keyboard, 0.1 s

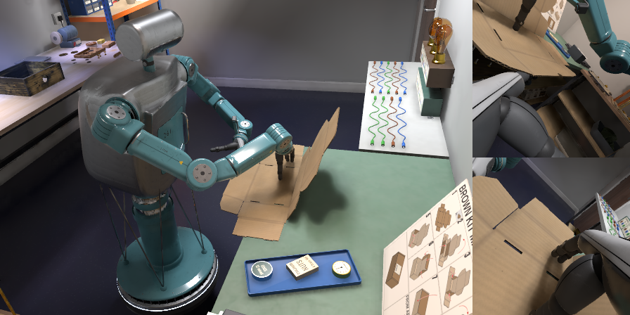R 116 807 1213, 2 100 3, 38 -4 92, 96, tips 15 -13 123, 21 106 124, 4 106 125. L -118 816 1306, -79 10 -60, -61 -18 77, 96, tips 16 28 116, 25 -143 97, 4 -153 102. Base. Camera 1582, -4 52 85, 100 8 0

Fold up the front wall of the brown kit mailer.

R> x6 L> d2 r12 s1 index 1 1 2
